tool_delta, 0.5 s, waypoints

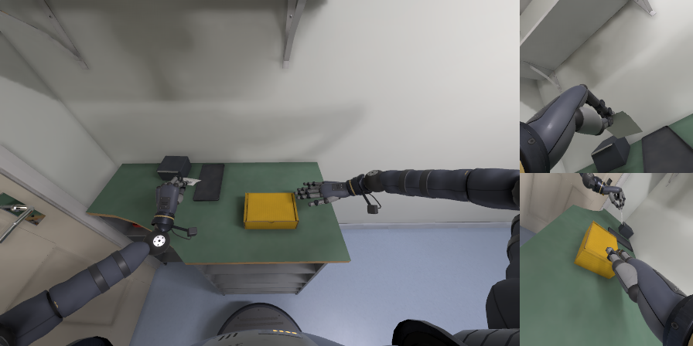R 239 602 381, -21 98 4, -96 -21 20, 30, tips 55 104 75, 27 144 97, 4 154 102, -18 142 101, -41 125 83. L -292 515 423, 2 43 90, -1 90 -43, 0, tips 14 -41 124, 24 -49 125, 6 -52 124, -10 -43 56, -22 -42 51. Base. Head -2 47. Camera 1522, 0 73 68, 100 0 0

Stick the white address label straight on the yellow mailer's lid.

R500500500500500500499i500500500m500500500r500501498l500500500 L615514463500499500500t502480492i498507497m500509495r500500500l501500501 B500500500
